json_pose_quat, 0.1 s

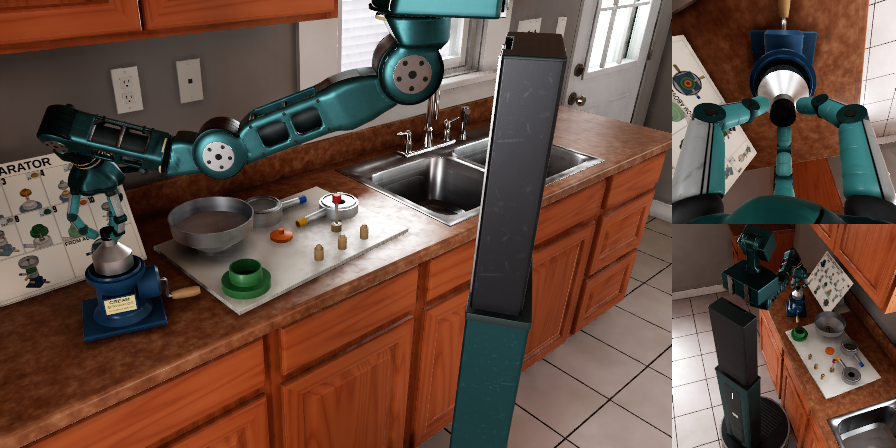R 648 134 209, 0 0 -100, -18 98 0, 34, tips 0 -27 151, 21 12 151, -21 12 151. Base. Camera -73 959 752, 26 -85 -46, -96 -29 1
{"arm": {"position": [0.648, 0.134, 0.209], "rotation": [0.002, 0.090, -0.996, 0.000], "gripper": 0.034, "thumb": [0.000, -0.027, 0.151], "index": [0.021, 0.012, 0.151], "middle": [-0.021, 0.012, 0.151]}, "base": [0.000, 0.000, 0.000]}

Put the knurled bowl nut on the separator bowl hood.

{"arm": {"position": [0.643, 0.134, 0.210], "rotation": [0.004, 0.158, -0.987, 0.001], "gripper": 0.072, "thumb": [0.000, -0.047, 0.152], "index": [0.041, 0.023, 0.152], "middle": [-0.040, 0.023, 0.152]}}
